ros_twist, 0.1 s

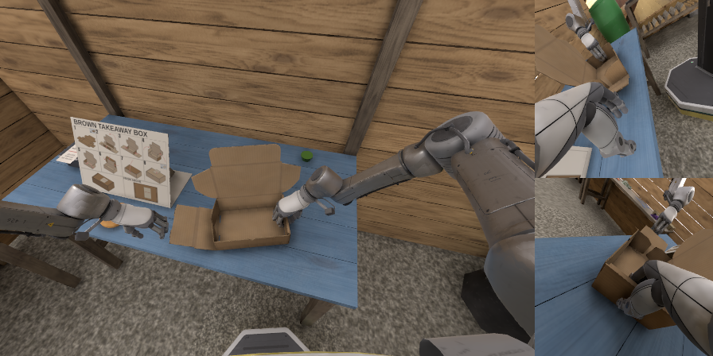R 530 -97 32, 1 -1 -100, -12 99 -1, 3, tips 19 51 132, 23 70 135, 6 70 135, -11 69 131. L 488 380 60, -1 3 -100, -10 99 3, 54, tips 13 -16 134, 25 -86 135, 6 -86 136, -11 -86 131. Base. Camera 133 -1 764, 64 -3 -76, -5 -100 0

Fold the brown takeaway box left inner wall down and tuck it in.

right_twist: {linear: {x: 0.003, y: -0.002, z: -0.002}, angular: {x: 0.00, y: 0.00, z: 0.00}}
right_gripper: {position: 0.000}
right_thumb: {thumb_x: -0.008, thumb_y: 0.001, thumb_z: -0.009}
right_index: {index_x: 0.000, index_y: 0.000, index_z: 0.000}
right_middle: {middle_x: 0.000, middle_y: 0.000, middle_z: 0.000}
right_ring: {ring_x: 0.000, ring_y: 0.000, ring_z: 0.000}
left_twist: {linear: {x: 0.004, y: -0.033, z: -0.056}, angular: {x: 0.00, y: 0.00, z: 0.00}}
left_gripper: {position: 0.054}
left_thumb: {thumb_x: 0.000, thumb_y: 0.000, thumb_z: 0.000}
left_index: {index_x: 0.000, index_y: 0.000, index_z: 0.000}
left_middle: {middle_x: 0.000, middle_y: 0.000, middle_z: 0.000}
left_ring: {ring_x: 0.000, ring_y: 0.000, ring_z: 0.000}
cmd_vel: {linear: {x: 0.000, y: 0.000}, angular: {z: 0.00}}
